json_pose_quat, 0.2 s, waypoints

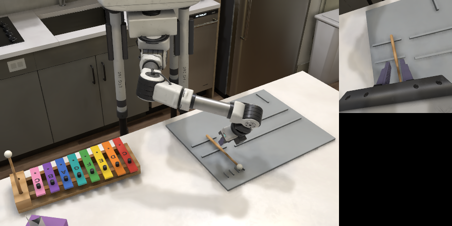R 644 221 80, -48 -20 -85, -37 93 -1, 26. Base. Camera 1741 -162 1041, -80 12 -59, 15 99 0
{"arm": {"position": [0.644, 0.221, 0.080], "rotation": [0.267, 0.182, -0.945, 0.057], "gripper": 0.026}, "base": [0.000, 0.000, 0.000]}

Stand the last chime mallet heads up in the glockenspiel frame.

{"arm": {"position": [0.628, 0.215, 0.054], "rotation": [0.310, 0.179, -0.931, 0.066], "gripper": 0.024}}
